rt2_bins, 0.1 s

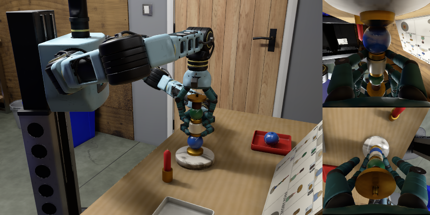R 438 -178 173, 0 0 -100, -98 20 0, 69, tips 19 -43 131, 19 42 131, -19 42 131, -19 -43 131. L 439 -176 115, -21 -98 0, 98 -21 0, 29, tips 19 24 130, 19 -21 130, -19 -26 130, -19 27 130. Base. Camera 339 -1013 495, -1 94 -35, 100 1 -1

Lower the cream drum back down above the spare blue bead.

0 128 128 134 128 128 128 99 128 128 128 128 128 128 128 128 128 128 128 128 128 128 128 128 128 128 221 128 128 128 128 128 128 128 128 128 128 128 128 128 128 128
